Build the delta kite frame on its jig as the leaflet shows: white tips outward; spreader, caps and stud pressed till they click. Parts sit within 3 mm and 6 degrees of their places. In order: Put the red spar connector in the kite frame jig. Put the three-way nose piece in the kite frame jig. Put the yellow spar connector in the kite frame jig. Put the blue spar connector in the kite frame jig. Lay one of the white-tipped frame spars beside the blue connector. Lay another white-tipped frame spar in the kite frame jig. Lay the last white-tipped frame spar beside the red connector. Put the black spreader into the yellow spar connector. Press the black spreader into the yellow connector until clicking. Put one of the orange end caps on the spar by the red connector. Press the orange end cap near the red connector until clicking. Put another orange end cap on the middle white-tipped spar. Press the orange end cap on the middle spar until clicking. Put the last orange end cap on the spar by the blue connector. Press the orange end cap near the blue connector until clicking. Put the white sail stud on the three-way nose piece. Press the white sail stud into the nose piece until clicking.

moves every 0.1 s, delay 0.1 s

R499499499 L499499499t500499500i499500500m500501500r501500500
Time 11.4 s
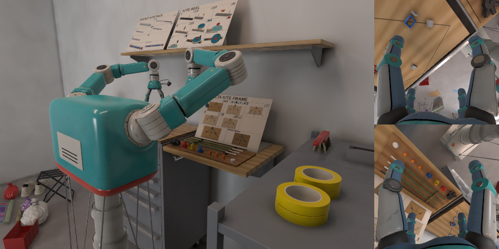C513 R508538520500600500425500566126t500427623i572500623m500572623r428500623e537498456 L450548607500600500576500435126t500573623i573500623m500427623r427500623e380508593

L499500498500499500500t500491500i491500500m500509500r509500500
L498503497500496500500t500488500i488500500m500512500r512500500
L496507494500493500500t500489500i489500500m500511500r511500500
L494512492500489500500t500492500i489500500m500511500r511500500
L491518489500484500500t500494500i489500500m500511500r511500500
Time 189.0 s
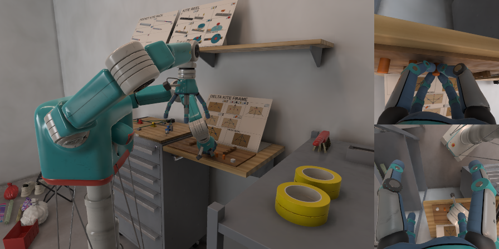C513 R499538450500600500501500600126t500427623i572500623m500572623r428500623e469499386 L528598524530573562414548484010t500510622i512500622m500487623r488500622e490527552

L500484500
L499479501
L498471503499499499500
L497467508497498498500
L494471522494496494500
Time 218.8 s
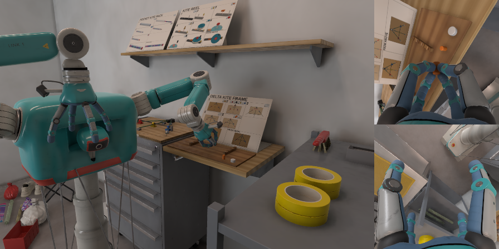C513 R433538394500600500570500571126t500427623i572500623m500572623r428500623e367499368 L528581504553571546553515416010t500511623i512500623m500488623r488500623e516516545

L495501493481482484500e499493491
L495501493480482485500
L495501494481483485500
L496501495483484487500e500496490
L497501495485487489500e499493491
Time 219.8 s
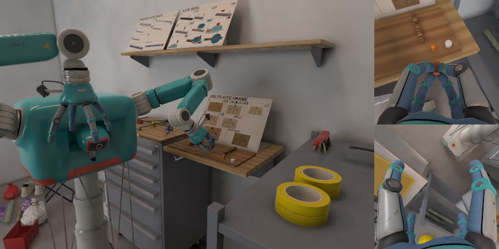C513 R433538394500600500570500571126t500427623i572500623m500572623r428500623e367499368 L525583498563568537578449463010t500511622i512500623m500488623r488500623e517514538

L499498501
hold
hold
B496500501
Lr505500498 B489500504
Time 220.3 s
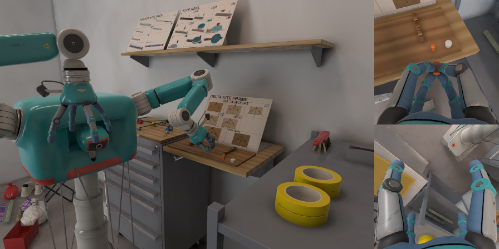C513 R433538394500600500570500571126t500427623i572500623m500572623r428500623e367499368 L525583498563568537578449464010t500511622i512500623m500488623r488500623e517514538

B481500507
B474500511
B466500514
B459500517
B453500520
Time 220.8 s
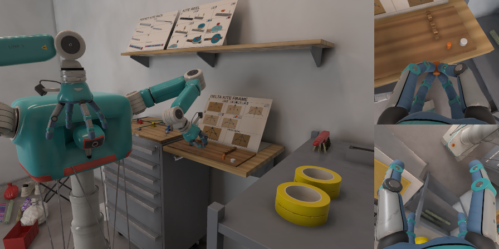C513 R427538403500600500568500573126t500427623i572500623m500572623r428500623e361498376 L516583509562568539579449465010t500511623i512500623m500488623r488500623e507514549

B447501522
B441501524
B437501529
R499498502 L498498502 B434501532
B431501534
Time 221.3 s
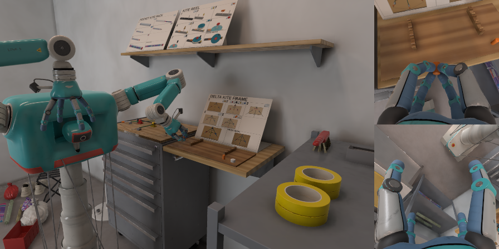C513 R409538425500600500564500577126t500427623i572500623m500572623r428500623e345498394 L492583536559568543581449470010t500511623i512500623m500488623r488500623e480514575

L499499501 B430500538
B429500541
B429500541
B431500542
B433499543
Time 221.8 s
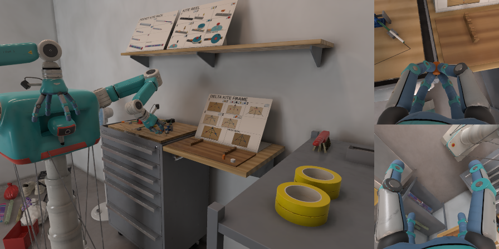C513 R385538452500600500558500581126t500427623i572500623m500572623r428500623e324498416 L459583569556568547583449476010t500511623i512500623m500488623r488500623e445514607

B436499542
B440500539
B446500537
B451500536
B456500534
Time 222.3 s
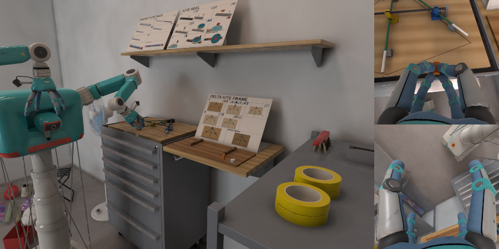C513 R363538475500600500551500586126t500427623i572500623m500572623r428500623e305499434 L427582598552568551584449483010t500511623i512500623m500488623r488500623e410514634

B464500531
B471500529
B478501526
B487501522
hold
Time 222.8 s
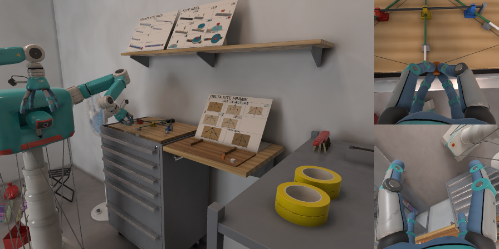C513 R350538487500600500547500589126t500427623i572500623m500572623r428500623e295498443 L408583613549568554585449488010t500511623i512500623m500488623r488500623e389514649

R501500499 L502500499
hold
hold
hold
hold
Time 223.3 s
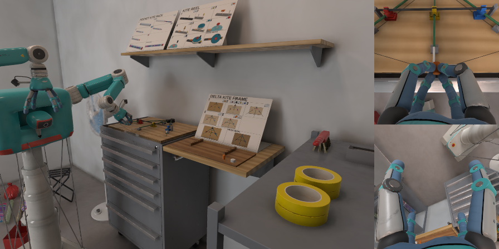C513 R352538489500600500544500590126t500427623i572500623m500572623r428500623e297499444 L406583617547568555585449490010t500511623i512500623m500488623r488500623e385514652

hold
hold
hold
R498498501
L499499500 B500500500
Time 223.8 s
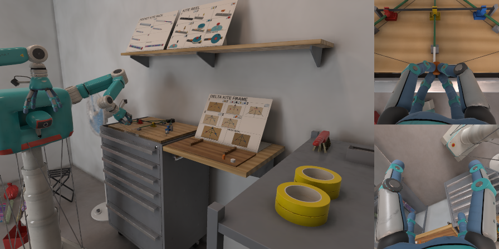C513 R352538489500600500544500590126t500427623i572500623m500572623r428500623e297499444 L406583617547568555585449490010t500511623i512500623m500488623r488500623e385514652

L498503500501500499500
L497508499e504500490
L495514498502500498500e507500483
L494518498503501497500e509505480
L493520498503501496500i493501497m500506498
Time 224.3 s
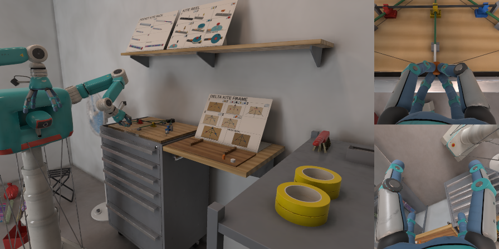C513 R352538489500600500544500590126t500427623i572500623m500572623r428500623e297498444 L405586616549566557584447489010t500511623i512500623m500488623r488500623e387514648

L494519499503500496500
L498514502503500498500
L502509505502500499500
L504504507
L505501508
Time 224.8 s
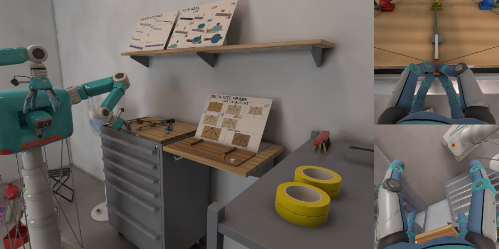C513 R352538489500600500544500590126t500427623i572500623m500572623r428500623e297499444 L404596616552561560582444486010t500511622i511500623m500488623r488500623e391520641

L505499507
L505498507
L505499506
L503499505t500498499i495500497m500505497r504500498
L501499503t500499499i498500499m500502499r501500499
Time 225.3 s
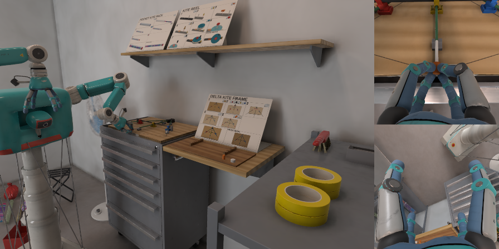C513 R352538489500600500544500590126t500427623i572500623m500572623r428500623e297499444 L407596620552561560582444486010t500511622i512500623m500488624r488500623e390520645

Lt500501500i501500500m500499500r499500500
Lt500502500i502500500m500498500r498500500
Lt500503500i503500500m500496500r497500500
Lt500503500i503500500r497500500
hold
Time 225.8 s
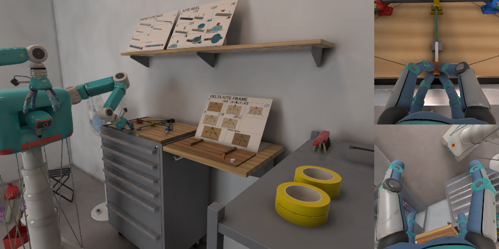C513 R352538489500600500544500590126t500427623i572500623m500572623r428500623e297499444 L407596621552561560582444486014t500514622i514500623m500486623r486500623e390520646

Lr498500500
Lm500498501
L498496498m500497501
L496493496
L495490495497500502500i501500500m500498500
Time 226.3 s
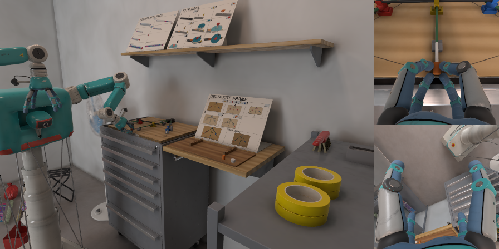C513 R352538489500600500544500590126t500427623i572500623m500572623r428500623e297499444 L407596620552561560582444486019t500516622i516500623m500483624r484500623e390520645

L495488496494500505500t500501500m500500499
L498489499489500509500
L500491502486500513500t500497501i496500500m500505500r503500500
L502491504483500516500r504500500
L503490504480499517500t500496500i495500500m500505500r504500500
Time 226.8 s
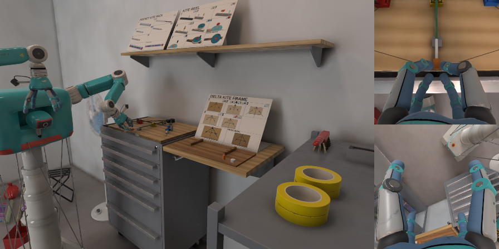C513 R352538489500600500544500590126t500427623i572500623m500572623r428500623e297499444 L406591619543575550588454493019t500516623i516500623m500483623r484500623e384515655

L503491504480499517500t500495500i495500500m500506500r505500500
L503491504482500516500t500495500i495500500m500506500r505500500
L502492503485500513500t500495500i495500500m500506500r505500500
L502494503487500511500t500495500i495500500m500506500r505500500
L501496502491500508500t500495500i494500500m500506500r505500500
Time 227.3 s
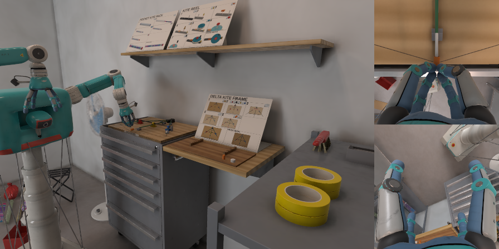C513 R352538489500600500544500590126t500427623i572500623m500572623r428500623e297499444 L407587620517597520598481505004t500509623i509500623m500491624r490500623e371515674

L500497502495500504500t500495499i494500499m500506499r506500499
L500498501498500502500t500496498i494500497m500507497r505500498
Lt500493497i491500495m500510495r509500496
Li491500495
Lr508500496
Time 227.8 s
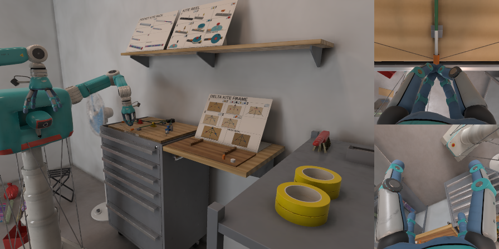C513 R352538489500600500544500590126t500427623i572500623m500572623r428500623e297499444 L407587620509599510599490507000t500506624i508500625m500493625r492500624e368516676

L498499500
L496501498
L495504496r508500496
L493508493e505497494
L492512491
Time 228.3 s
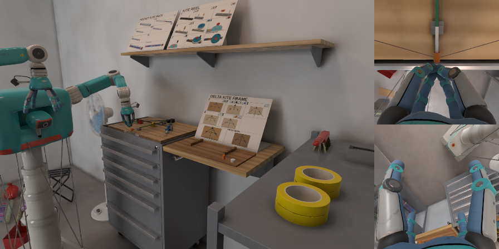C513 R352538489500600500544500590126t500427623i572500623m500572623r428500623e297499444 L406588619509599510599490507000t500506625i507500625m500494625r492500624e369516676

L494514494t500494496
L497514499i492500496r507500496
L501509503t500495497
L503504505
L504501505t500495497
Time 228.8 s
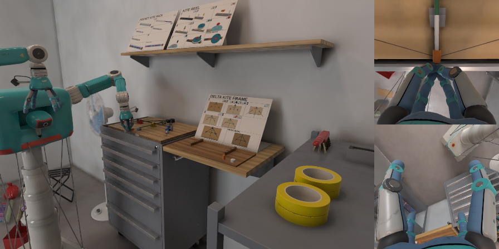C513 R352538489500600500544500590126t500427623i572500623m500572623r428500623e297498443 L404595617509599510599490507000t500506624i507500625m500494625r492500624e372516673

L504499505m500508495
L503498505
L504499506500500500500t500483489i475500482m500526481r524500483
L505499507t500472477i462500463m500539462r538500464
L506499508t500467468i457500449m500543448r542500451
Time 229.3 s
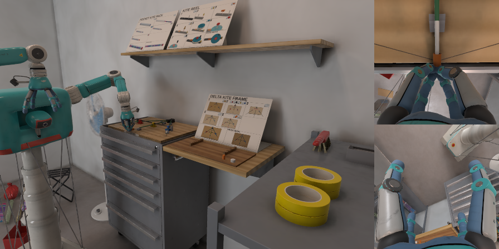C513 R351538489500600500544500590126t500427623i572500623m500572623r428500623e297498443 L406595619509599510599491506000t500505623i506500624m500495624r493500623e371516674

Lt500468469i458500450m500542449r541500452
Lt500468471i458500451m500542450
R501499502
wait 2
L504500505t500470473i459500455m500541454r540500457
L502500503t500474480i464500466m500537465r535500467
L500500501t500480486i470500476m500531475r529500477
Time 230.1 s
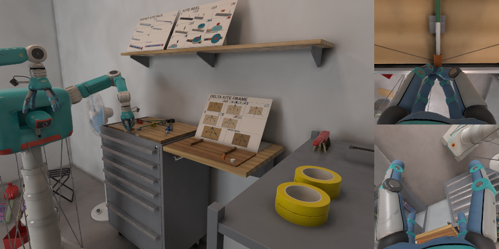C513 R351538488500600500544500590126t500427623i572500623m500572623r428500623e297498443 L406595619509599510599491506000t500504622i505500623m500495623r494500623e371517675

L497499498t500483489i475500482m500526481r524500483
L496499496t500485491i478500485m500523485r521500486
L496498496t500486492i479500486m500521486r520500487
L497498497t500493495i487500491m500513491r512500492
Lt500507498i503500497m500496497r496500497
